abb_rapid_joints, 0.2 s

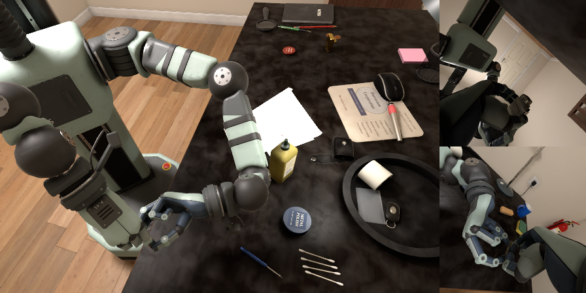R joints 135 -3 65 86 53 -11 -14, 519 89 160, -1 0 -100, 94 33 -1, 0, tips 14 31 90, 16 45 91, 5 38 53, -9 35 48. L joints 91 40 53 67 -72 -68 -139, 524 100 141, 39 -92 1, 92 39 0, 31, tips 12 -18 104, 19 -61 105, 5 -61 105, -9 -36 47. Torso joints 552. Camera 739 178 603, -56 22 -80, 47 88 -9
T_ROB_R: MoveAbsJ [134.5,-3.2,64.6,85.9,53.0,-10.9,-14.2], vmax, fine, tool0;
T_ROB_R: g_MoveTo 0.0;
T_ROB_R: Set_thumb [14.1,31.1,90.2];
T_ROB_R: Set_index [15.7,45.1,91.2];
T_ROB_R: Set_middle [5.5,37.6,53.3];
T_ROB_R: Set_ring [-8.6,34.9,47.9];
T_ROB_L: MoveAbsJ [91.0,39.8,53.5,67.1,-72.5,-67.9,-139.5], vmax, fine, tool0;
T_ROB_L: g_MoveTo 30.6;
T_ROB_L: Set_thumb [12.5,-17.8,104.4];
T_ROB_L: Set_index [19.4,-61.1,105.3];
T_ROB_L: Set_middle [5.4,-61.0,105.4];
T_ROB_L: Set_ring [-8.6,-36.2,46.5];
Set_torso [552.0];

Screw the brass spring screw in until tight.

T_ROB_R: MoveAbsJ [135.4,-9.6,64.6,81.6,61.9,-11.7,-0.4], vmax, fine, tool0;
T_ROB_R: Set_thumb [14.1,33.1,89.2];
T_ROB_R: Set_index [15.7,43.1,90.2];
T_ROB_R: Set_middle [5.5,36.6,54.3];
T_ROB_R: Set_ring [-8.6,34.9,49.0];
T_ROB_L: MoveAbsJ [91.1,39.6,53.3,67.1,-72.3,-67.6,-139.5], vmax, fine, tool0;
T_ROB_L: g_MoveTo 15.9;
T_ROB_L: Set_thumb [15.0,-42.8,96.5];
T_ROB_L: Set_index [18.2,-49.0,102.4];
T_ROB_L: Set_middle [4.9,-47.3,101.2];
T_ROB_L: Set_ring [-8.6,-35.8,47.2];
